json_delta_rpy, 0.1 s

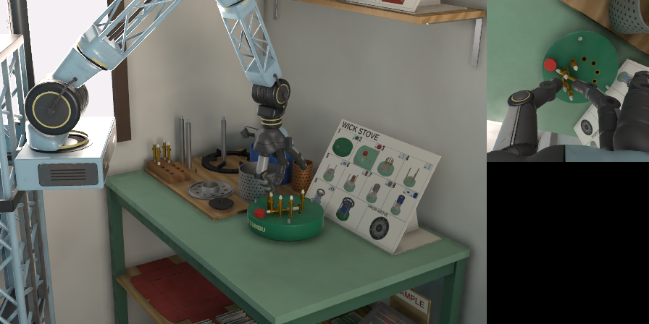R 620 184 951, 4 5 -100, 65 76 6, 18, tips 0 -22 176, 30 119 162, 0 19 178, -30 124 157. Base. Camera 386 -1726 1717, 7 94 -34, 100 -8 1

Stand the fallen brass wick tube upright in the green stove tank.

{"arm": {"position": {"x": 0.0, "y": -0.5, "z": -3.1}, "grip": 0.11, "index": {"index_x": 0.0, "index_y": -1.4, "index_z": 1.1}}}
